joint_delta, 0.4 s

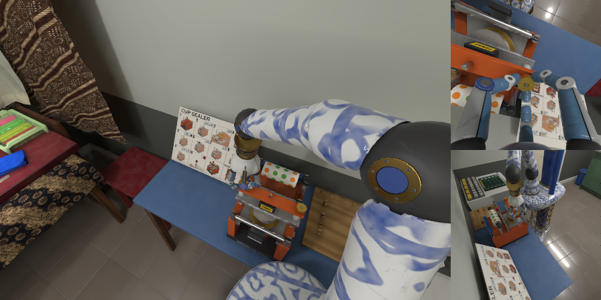R joints -5 17 36 110 -12 57 -25, 392 235 1052, 0 0 -100, 33 94 0, 22, tips 0 -18 145, 19 8 145, -16 10 145. Torso joints 579. Base. Camera 16 176 1604, 66 21 -72, 31 -95 0

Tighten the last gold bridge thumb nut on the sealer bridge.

R419487402496536497990486t500520489i471487480m524485483
